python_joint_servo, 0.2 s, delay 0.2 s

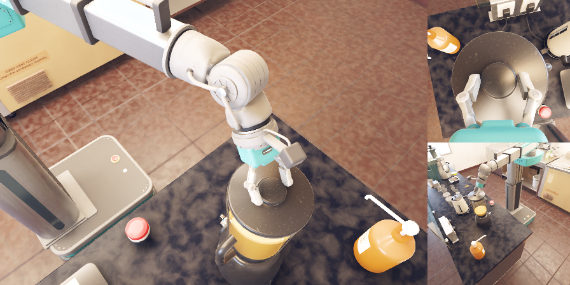R joints 76 164 148 -15 -58 -152, 226 -880 410, -9 -57 -81, -99 16 0, 51. Torso joints 949. Camera -2 -988 890, 38 42 -83, 74 -67 0
arm.servo_j([1.325, 0.164, 0.148, -0.270, -1.006, -2.660])
arm.gripper.move(0.051)
torso.move(0.949)

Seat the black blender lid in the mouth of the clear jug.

arm.servo_j([1.332, 0.164, 0.148, -0.267, -1.002, -2.668])
arm.gripper.move(0.042)
